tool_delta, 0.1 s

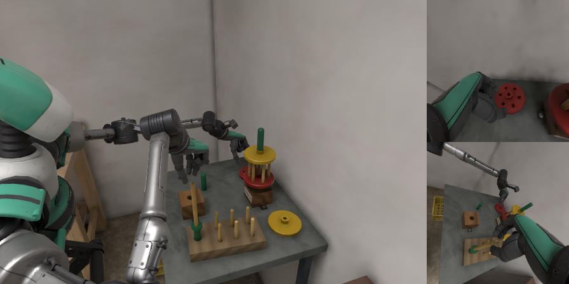R -83 413 577, 1 100 0, 38 0 92, 23, tips 15 28 124, 24 66 125, 6 66 125, -10 40 67, -21 39 59. L 97 596 943, 26 93 -25, -67 -1 -74, 26, tips 15 -18 124, 15 -75 125, 6 -44 74, -10 -41 66, -21 -39 60. Base. Camera 687, -2 48 88, 100 4 0

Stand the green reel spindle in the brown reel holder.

R500500500500500500499t500500500i500500500m500499500r499500500l500500500 L509480525504506494501i500500500m500500499r500500500l500500500 B500500500
